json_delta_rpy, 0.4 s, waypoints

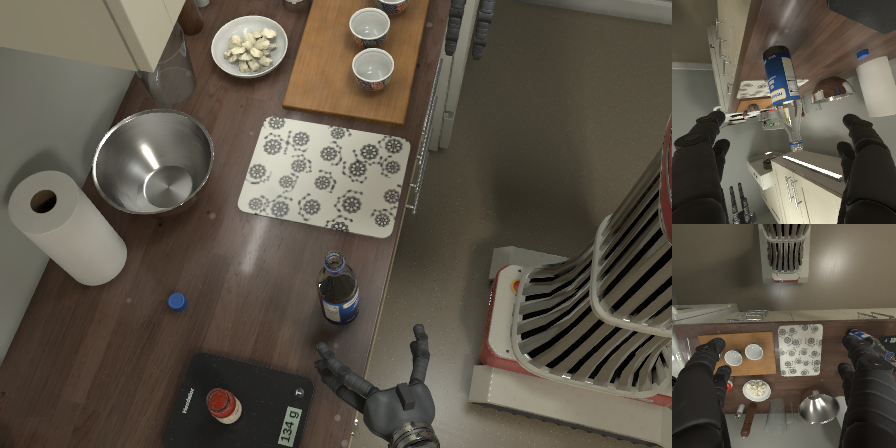R 471 -22 421, 0 0 -100, 0 100 0, 126, tips 18 -74 147, 18 74 147, -18 74 147, -18 -74 147. L 515 417 177, 52 -75 -40, 85 46 24, 126, tips 18 74 147, 18 -74 147, -18 -74 147, -18 74 147. Camera 455 667 1152, 15 -40 -90, -97 -24 -5

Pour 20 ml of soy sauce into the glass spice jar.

{"right": {"position": {"x": -0.1, "y": -0.1, "z": -0.2}}, "left": {"position": {"x": 17.0, "y": -21.1, "z": -30.1}, "rotation": {"roll": -11.5, "pitch": 7.4, "yaw": 6.2}}}
